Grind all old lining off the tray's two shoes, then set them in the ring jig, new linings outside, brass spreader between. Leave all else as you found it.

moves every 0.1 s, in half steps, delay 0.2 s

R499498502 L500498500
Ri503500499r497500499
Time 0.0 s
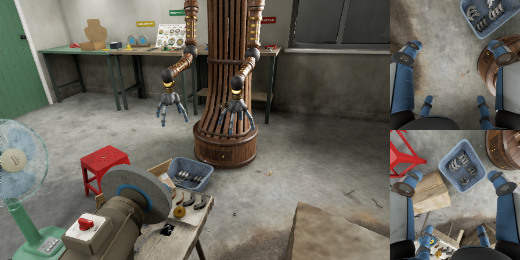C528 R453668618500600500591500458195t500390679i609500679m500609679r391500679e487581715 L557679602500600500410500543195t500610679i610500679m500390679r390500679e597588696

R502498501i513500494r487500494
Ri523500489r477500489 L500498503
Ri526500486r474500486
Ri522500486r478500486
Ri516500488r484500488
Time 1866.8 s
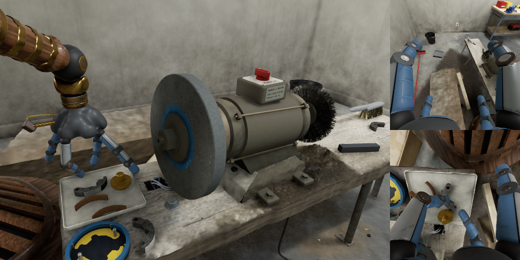C526 R431610401500600500526500597033t500472679i642500661m500525679r354500657e416484316 L391447544584550522553434447195t500610679i610500679m500390679r390500679e266480485

Rt500502499m500498499
Rt500505499i500500499m500496498r503500503
Rt500501500i502500498m500501501r499500499
Ri501500499m500500501
Rt500502499i497500503m500497499r502500502
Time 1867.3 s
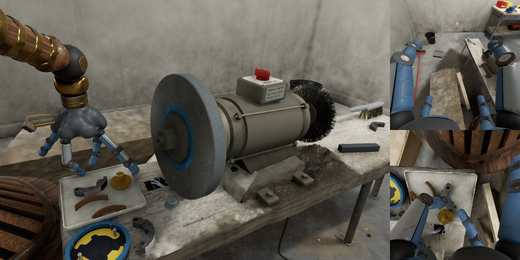C526 R431610401500600500526500597026t500476678i645500658m500522678r355500659e416484316 L391447544584550522553434447195t500610679i610500679m500390679r390500679e266480485

Rt500501501i501500499m500502501r499500499
hold
hold
Rr497500497
Rr496500496
hold
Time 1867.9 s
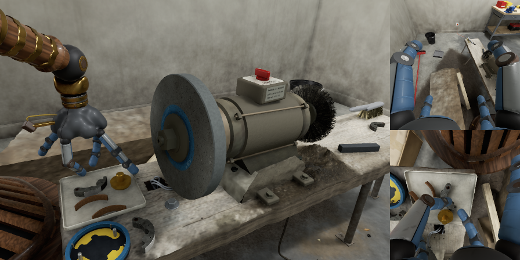C526 R431610401500600500526500597027t500476679i646500657m500523679r358500661e416484316 L391447544584550522553434447195t500610679i610500679m500390679r390500679e266480485

hold
Rr497500497
hold
hold
Rr497500497
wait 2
R490512479500482500500r497500497
R483524455500466500500
R483534453500466500500r497500497
R488536469500474500500r497500497
R493536484500486500500r497500497
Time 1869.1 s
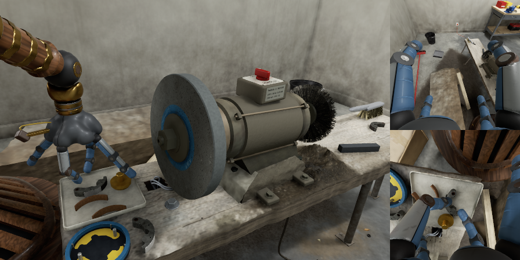C526 R429614394500600500507500600027t500477679i646500657m500523679r360500663e420482313 L391447544584550522553434447195t500610679i610500679m500390679r390500679e266480485

R498534494r497500497
R498530500r497500497
R500526502e505504510
Rr495500496
R500506502
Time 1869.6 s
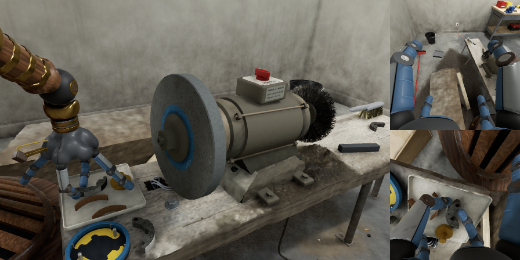C526 R428623392500600500501500600027t500477679i646500657m500523679r363500665e421483316 L391447544584550522553434447195t500610679i610500679m500390679r390500679e266480485

hold
Rr495500496
Rt500503500m500497500r495500496
Rt500505500m500495500
Rt500505500
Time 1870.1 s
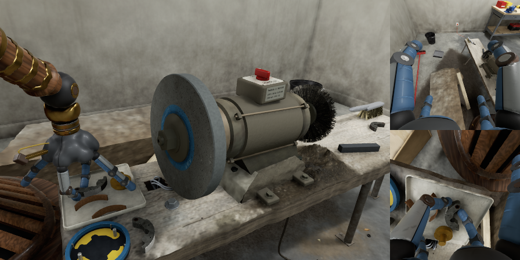C526 R428623392500600500501500600026t500477679i646500657m500523679r356500660e421483316 L391447544584550522553434447195t500610679i610500679m500390679r390500679e266480485

Rt500505500m500495500
Rt500505500m500495500
Rt500505500m500495500
Rt500501500m500494500
Rt500503498i499500501m500495497r499500499
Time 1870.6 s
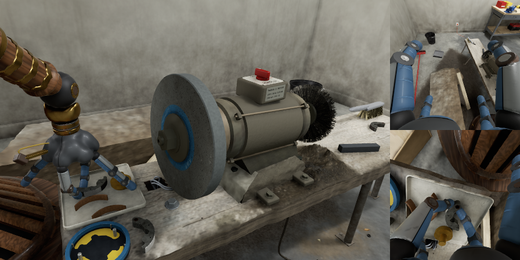C526 R428623392500600500501500600012t500484680i646500657m500517680r356500659e421483316 L391447544584550522553434447195t500610679i610500679m500390679r390500679e266480485

Rt500506496i495500505m500491494r502500502
Rt500508495i492500506r507500506
Rt500508496i492500506m500491495r509500507
Rt500506497i492500506m500492496r509500507
Rt500504499i492500506m500495498r505500504
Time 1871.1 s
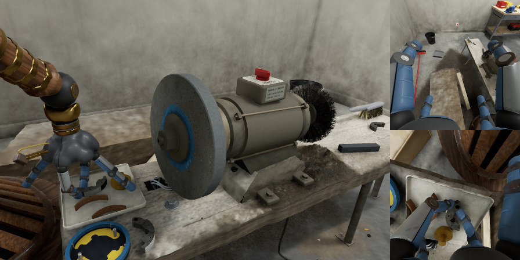C526 R428623392500600500501500600010t500485678i638500663m500515679r362500664e421483316 L391447544584550522553434447195t500610679i610500679m500390679r390500679e266480485

Ri493500505
Rt500504498i492500505m500494497r499500499
Rm500493496
hold
R500502500t500505497i496500502m500492496
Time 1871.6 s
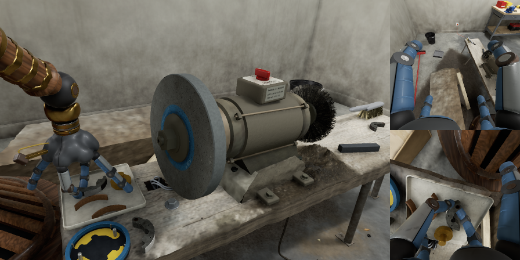C526 R428623392500600500501500600011t500485679i630500669m500516679r368500669e421483316 L391447544584550522553434447195t500610679i610500679m500390679r390500679e266480485

Ri496500503
hold
Ri495500503m500492496r497500498
R500502502
Rt500506497i495500503m500491496r498500499
Ri494500503
Rr501500500
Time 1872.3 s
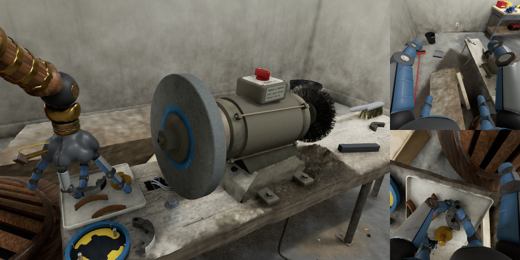C526 R428623392500600500501500600010t500485679i625500672m500516679r367500668e421483316 L391447544584550522553434447195t500610679i610500679m500390679r390500679e266480485

R500500502
R500492502i498500501r502500501
R502484502r506500503
R502480502r507500504
R502480502t500505498i501500500m499493496
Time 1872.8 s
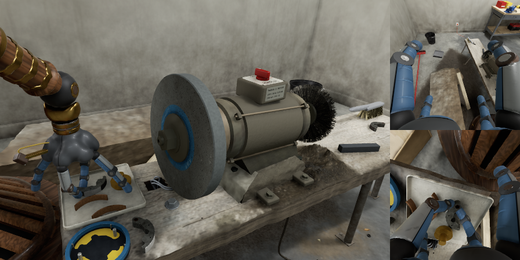C526 R428622392500600500501500600010t500485679i621500674m500516679r369500669e421483315 L391447544584550522553434447195t500610679i610500679m500390679r390500679e266480485

R504482502t500505497m499492495r505500503
R508482501t500506497m500491495r504500502
R510482501t500507496i498500501m500490494r505500502
R510484501i496500502m500490495r505500502
R510484501r505500502
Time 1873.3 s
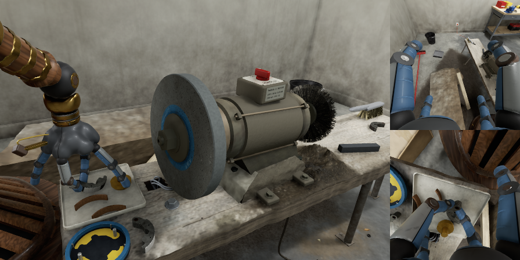C526 R429616392500600500501500600010t500486679i622500674m500516679r378500674e422481312 L391447544584550522553434447195t500610679i610500679m500390679r390500679e266480485

R510484503t500506497i496500502
R506492502
hold
hold
R500500502
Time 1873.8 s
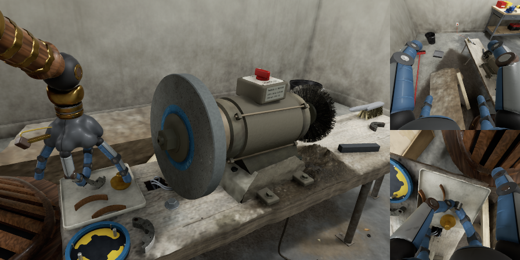C526 R432613392500600500501500600010t500486679i617500677m500516679r383500676e423480311 L391447544584550522553434447195t500610679i610500679m500390679r390500679e266480485

R500498502500504498500
R501484508500520498500
R499472514500538500500
R499470516500550500500e459502491
R501476514500558500500
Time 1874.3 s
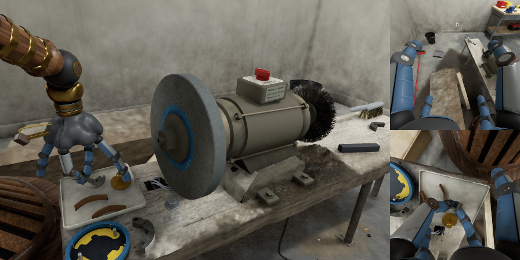C526 R432609393500600500516500599010t500486679i617500677m500516679r383500676e419480310 L391447544584550522553434447195t500610679i610500679m500390679r390500679e266480485

R503484512500560500500
R503490512500560500500
R501494510498562500500
R501496510498562500500e453508511
R503496510498560500500i499500500m501489494r501500501
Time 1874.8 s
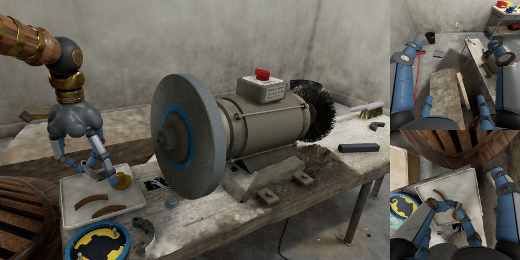C526 R432605396500600500567500574010t500486679i617500677m500516679r383500676e404483312 L391447544584550522553434447195t500610679i610500679m500390679r390500679e266480485

R503496508496560500500
R503494510490560499500
R503494512480556499500
R501492514470550500500
R503492512460544499500
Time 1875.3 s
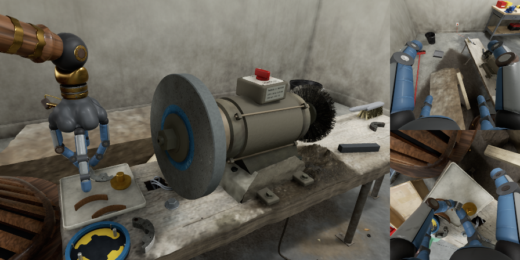C526 R433603398498600492596503526010t500486679i616500677m501516679r384500677e393487321 L391447544584550522553434447195t500610679i610500679m500390679r390500679e266480485

R503494512450536500500
R503494512444528500500
R503492512440522500500
R501492512438516503500
R499492512442512500500m497489494
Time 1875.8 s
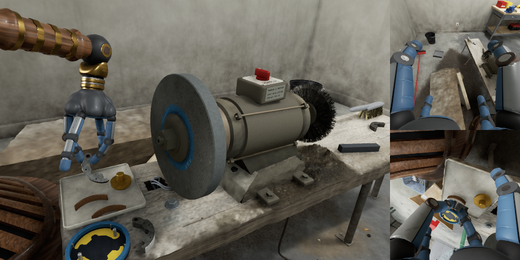C526 R434601398491587451599506491010t500486679i616500677m502516679r384500677e397496350 L391447544584550522553434447195t500610679i610500679m500390679r390500679e266480485

R499494510446510500500
R499496508460508499500m499493496
hold
R498502500496500500500t500498502i530500481m500505504r470500480
Rt500500502m500502504
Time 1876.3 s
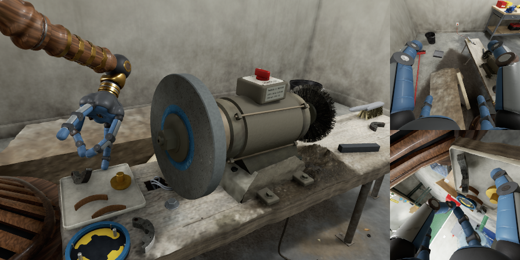C526 R434598399485562423598500480000t500491676i616500677m500508675r384500677e405497378 L391447544584550522553434447195t500610679i610500679m500390679r390500679e266480485

Rt500501502i525500483
R500504504t500503501m500497501
Rt500504500m500495500
R500502502500500500500t500503498i509498492m500495497r500500501
Rt500507496i504498496m500490494r504500504
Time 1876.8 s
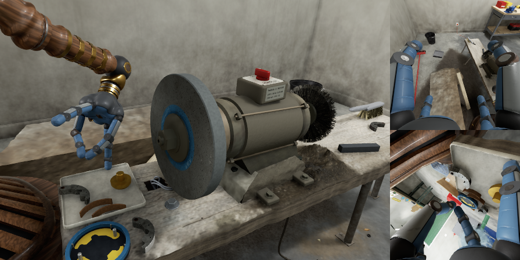C526 R434598398485561422598499480000t500492679i636502666m500509679r355500658e405497378 L391447544584550522553434447195t500610679i610500679m500390679r390500679e266480485

Rt500507496i497499502m500489494r508500506
Ri492499506r508500506
Ri492499505r508500506
R498502500506496504500t500505497m500492495r505500504
R496502498525488510500t500497498i503500498m500501497r500500501
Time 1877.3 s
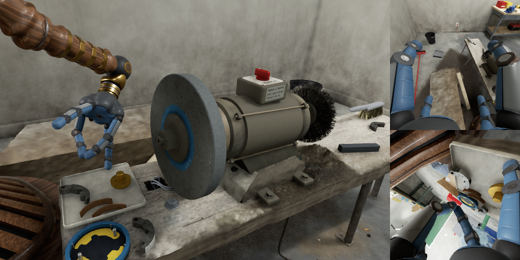C526 R434598399485561422598499480000t500492679i632500669m500507679r363500664e405497378 L391447544584550522553434447195t500610679i610500679m500390679r390500679e266480485

R494502496541478515500t500484502i512500492m500513500r493500494
R491500493549470516500t500482501i514500490m500520501r489500491
R491500493553466516500t500484501i511500491r494500495
R491502493555464514500t500493499i507500494m500511501r492500493
R491504491555460510500r495500496
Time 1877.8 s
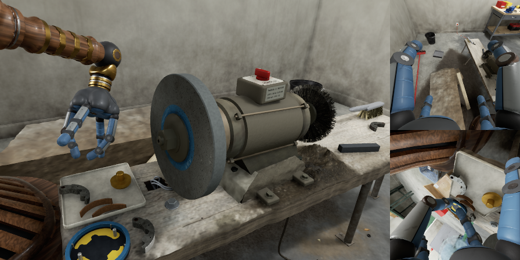C526 R432598398490584446599515504028t500475679i642500661m500523679r359500662e398497352 L391447544584550522553434447195t500610679i610500679m500390679r390500679e266480485

R489506491553456506500
R489508491548452504500t500501500m500499500
R491510493544448501500m500499500e500454388
R491514491540444499500e515454399
R491522491528440500500e531464426
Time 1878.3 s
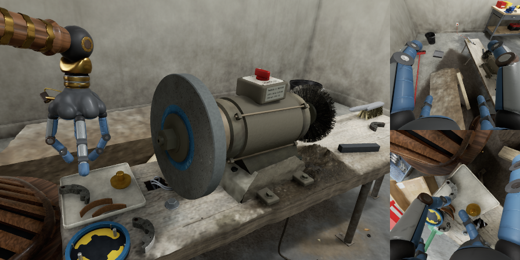C526 R430600397498599487585508551033t500474679i646500657m500526679r354500658e393487321 L391447544584550522553434447195t500610679i610500679m500390679r390500679e266480485

R491530491514436501500
R491534491506432500500
R491536489502432500500
R489536491500432500500
R489534491500434500500
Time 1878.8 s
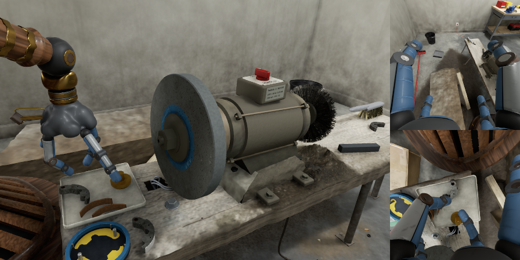C526 R428607395500600500540500592032t500474679i646500657m500526679r354500658e405482310 L391447544584550522553434447195t500610679i610500679m500390679r390500679e266480485

R494522494500456500500e546492495
R498510498500484500500
hold
hold
hold
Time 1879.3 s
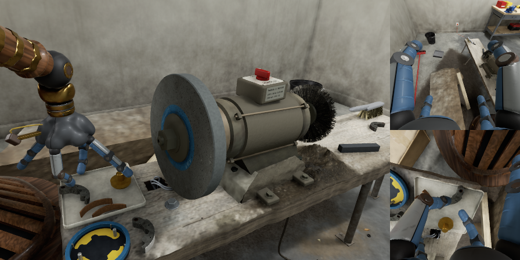C526 R426612393500600500508500600032t500474679i646500657m500526679r354500658e414481311 L391447544584550522553434447195t500610679i610500679m500390679r390500679e266480485

hold
R502518498498498500500
R504536496498494500500
R504540498
R502534500500496500500
R502528502
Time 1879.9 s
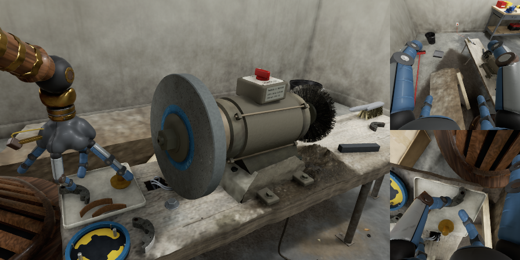C526 R427617392500600500505500600032t500474679i646500657m500526679r354500658e414483313 L391447544584550522553434447195t500610679i610500679m500390679r390500679e266480485

R500522500
R500514502
hold
hold
hold
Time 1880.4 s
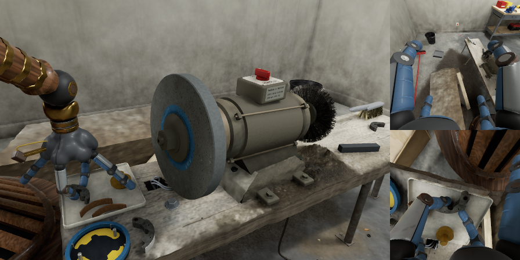C526 R427623392500600500504500600032t500474679i646500657m500526679r354500658e414484316 L391447544584550522553434447195t500610679i610500679m500390679r390500679e266480485

Rt500504500m500495500
hold
Rt500504500m500495500
Rt500504500m500495500
Rt500504500m500495500
Rt500504500m500497499
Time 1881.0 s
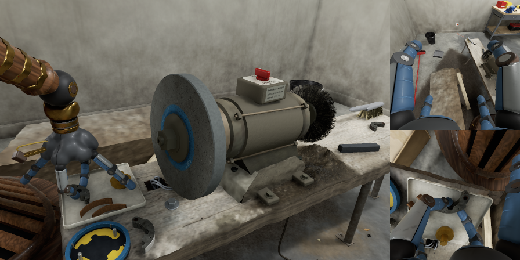C526 R427622392500600500504500600022t500479679i646500657m500521679r354500658e414484316 L391447544584550522553434447195t500610679i610500679m500390679r390500679e266480485

Rt500505500m500500499
Rt500500499m500498499
Rt500502498i497500503m500493497r502500502
Ri494500505r505500504
Ri494500505r506500505
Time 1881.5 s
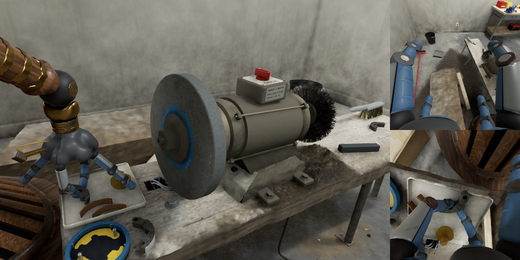C526 R427622392500600500504500600017t500482678i646500658m500519679r354500658e414484316 L391447544584550522553434447195t500610679i610500679m500390679r390500679e266480485

Ri495500504m500496498r505500504
Ri494500504r507500505
Ri494500505r507500505
Ri494500505r507500505
Rt500503499i495500504r505500503
Ri499500500r504500503
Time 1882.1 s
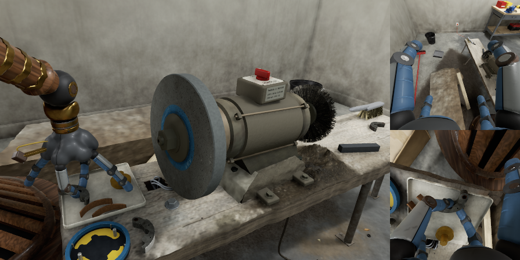C526 R427622392500600500504500600016t500482678i636500666m500518678r366500667e414484316 L391447544584550522553434447195t500610679i610500679m500390679r390500679e266480485

hold
Ri500500499m500495498r502500502
Ri496500503r502500501
Ri495500504r502500501
Rt500503498i495500503m500494497
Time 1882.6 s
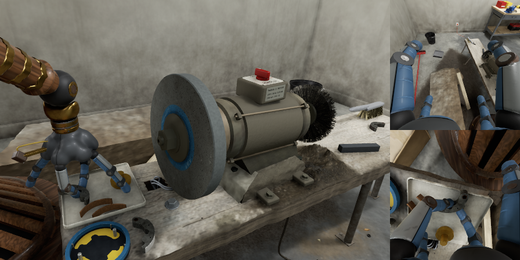C526 R427622392500600500504500600016t500482678i633500667m500518679r369500670e414484316 L391447544584550522553434447195t500610679i610500679m500390679r390500679e266480485

Rr502500501
Rt500504498r502500501
Ri498500501r503500502
R502498504500506500500m500494497
R507494510500514500500i497500502r503500502
R509494517500524500500i497500502m500493497r503500501
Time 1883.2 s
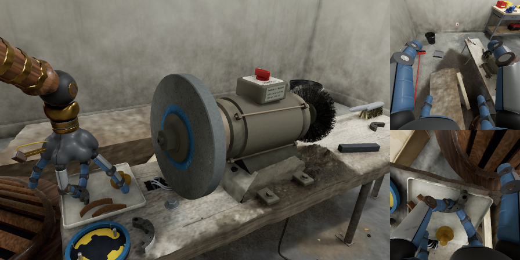C526 R427622392500600500505500600015t500482678i627500671m500518679r373500672e414484316 L391447544584550522553434447195t500610679i610500679m500390679r390500679e266480485

R511496519500536500500i497500502r503500501
R513498519500542500500t500505498i497500502r503500501
R513500519500544500500t500506497i496500502m500493496r503500502
R511504517498536500500i496500502r504500502e481508515
R507512510498522498500i496500502m500492496r505500503e493506513
